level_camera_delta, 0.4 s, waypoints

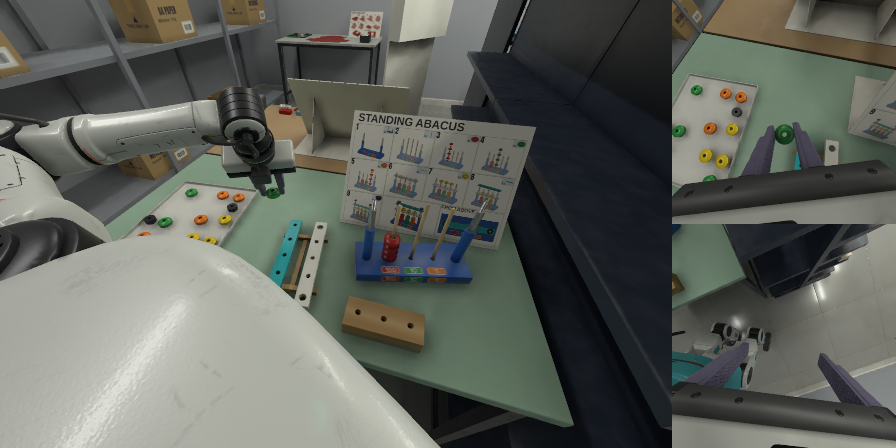R 366 207 -200, 0 100 0, 70 0 -72, 128. L -156 358 494, -8 86 50, 99 0 17, 33. Base. Head 46 44. Camera 494, 0 69 72, 100 0 0

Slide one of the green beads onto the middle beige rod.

R500500500 L638464458499500500490 B500500500
